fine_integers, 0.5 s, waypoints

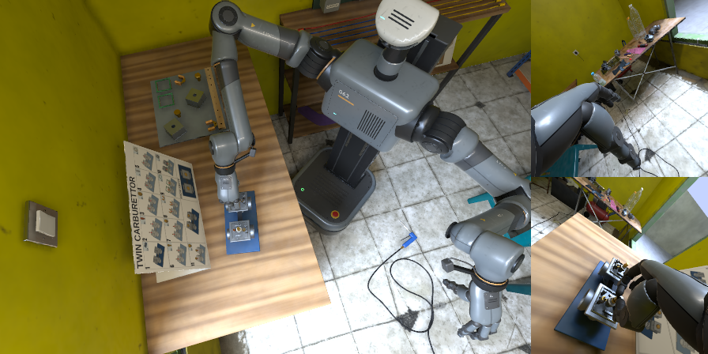R 560 -159 120, 0 -1 -100, 74 67 -1, 0, tips 17 36 108, 25 55 109, 6 44 65, -13 41 58. L 423 510 238, 1 0 -100, -64 -77 0, 96, tips 17 13 122, 29 -106 123, 6 -107 125, -18 -107 121. Base. Camera 710 148 1064, -27 -28 -92, -65 76 -3
55982,-15919,11967,12658,28682,-187,0,1664,3557,10762,2467,5519,10906,560,4361,6497,-1338,4112,5766,42280,50985,23843,29532,-10656,113,9600,1686,1264,12196,2906,-10598,12349,560,-10690,12459,-1799,-10702,12099,0,0,0

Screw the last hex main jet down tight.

55790,-16152,11947,22651,21680,-101,0,1776,4129,10544,2368,4917,10578,560,4461,6397,-1327,4132,5740,42317,50890,23841,29538,-10660,105,9600,1685,1264,12196,2906,-10598,12349,560,-10690,12459,-1799,-10702,12099,-5,1,-9
